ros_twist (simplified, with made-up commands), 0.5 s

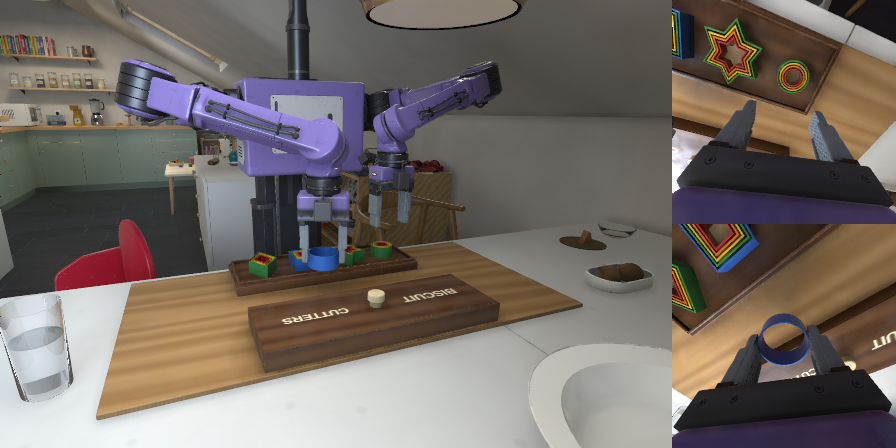R 483 -86 103, 0 0 -100, 39 92 0, 60. L 384 112 131, 0 -1 -100, -14 99 -1, 70. Base. Camera 1150 -332 366, -89 36 -27, 37 93 1

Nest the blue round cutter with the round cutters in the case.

right_twist: {linear: {x: -0.132, y: 0.198, z: -0.001}, angular: {x: 0.00, y: 0.00, z: 0.00}}
right_gripper: {position: 0.058}
left_twist: {linear: {x: 0.035, y: 0.195, z: 0.001}, angular: {x: 0.01, y: 0.00, z: 0.13}}
left_gripper: {position: 0.070}
cmd_vel: {linear: {x: 0.000, y: 0.000}, angular: {z: 0.000}}
